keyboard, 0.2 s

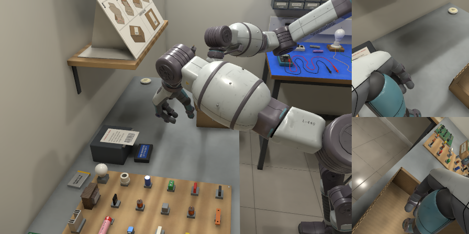R 152 593 1032, -10 98 15, -8 14 -99, 14, tips 21 41 153, 30 75 154, 6 75 154. L 13 526 817, 47 87 17, 82 -37 -43, 46, tips 21 -25 153, 30 -92 154, 6 -91 154. Base. Camera 1467, -1 55 84, 100 1 0

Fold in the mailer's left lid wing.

L> a13 f10 w28 q7 l7 x1
